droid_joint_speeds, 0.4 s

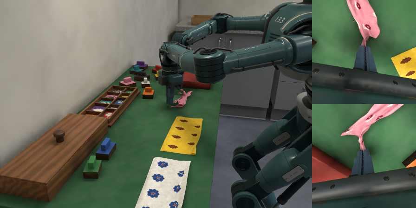R joints 85 23 -95 87 -94 82 -83, 489 -72 31, 0 1 -100, 55 84 1, 2. L joints 79 28 -87 88 81 -87 -76, 494 105 31, -1 0 -100, -69 72 0, 1. Torso joints 313. Base. Camera 275 1178 490, 23 -89 -40, -97 -25 0

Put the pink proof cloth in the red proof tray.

[-0.04, -0.04, -0.02, -0.11, -0.01, -0.04, -0.19, 1.00, -0.04, -0.02, -0.01, -0.09, -0.03, 0.04, -0.06, 0.99, 0.000, 0.000, 0.000, 0.000]
